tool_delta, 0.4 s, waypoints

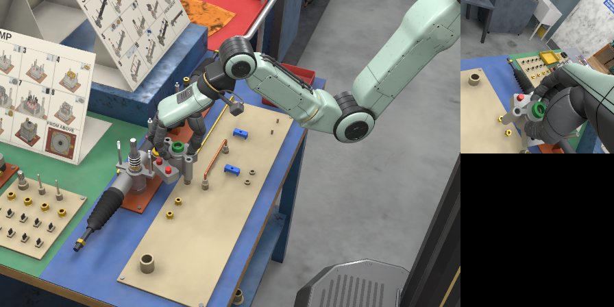R -71 927 1015, -1 100 0, -99 -1 -14, 37, tips 19 29 148, 31 85 150, 8 85 149, -13 52 67. Camera 2034, 3 68 74, 100 -5 0

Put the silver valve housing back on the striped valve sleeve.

R454561445498500464485t503526493i498487497m500488496r500500500
